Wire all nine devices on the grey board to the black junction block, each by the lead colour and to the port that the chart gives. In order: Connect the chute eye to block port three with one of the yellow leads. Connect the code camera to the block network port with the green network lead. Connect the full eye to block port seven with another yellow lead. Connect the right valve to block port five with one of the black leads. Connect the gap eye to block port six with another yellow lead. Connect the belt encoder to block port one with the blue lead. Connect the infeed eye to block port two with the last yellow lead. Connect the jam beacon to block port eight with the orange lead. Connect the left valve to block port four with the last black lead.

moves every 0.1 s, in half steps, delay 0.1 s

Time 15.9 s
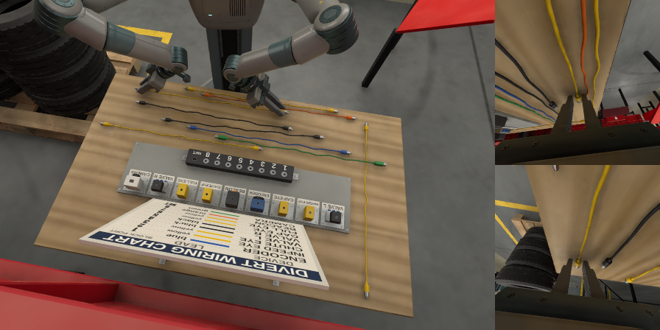C566 R396725433430570510485500401025e379624416 L540725408570571486519500598021e563629410

R502502502
R502502502500500500475 L502500502500500502479
hold
R500502498
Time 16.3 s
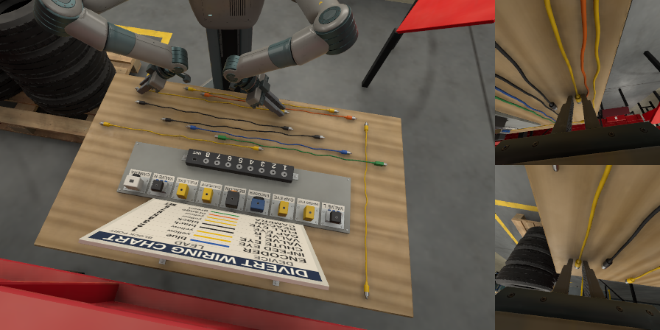C566 R396725434430570510485500401014e379624416 L540725409570570486519500598014e563629410

hold
hold
hold
R504486498498500496500 L498486502500502502500
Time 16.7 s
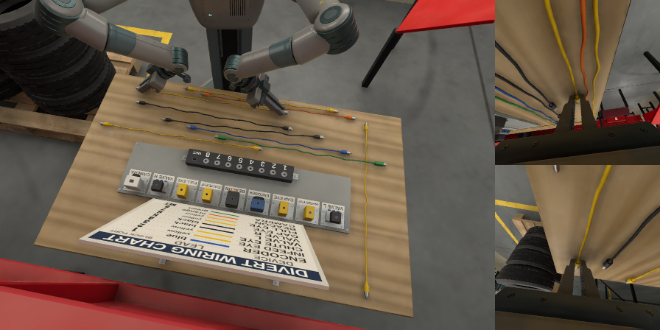C566 R396725434429570511485500401013e379624416 L540725409569571486519500598013e563629410

R508468498498500492500 L492468502502500506500
R516440496498502486500 L486440502502498512500
R526420492496506480500 L482418502504492520500
R536406472494516472500e442424570 L484404492504480528500
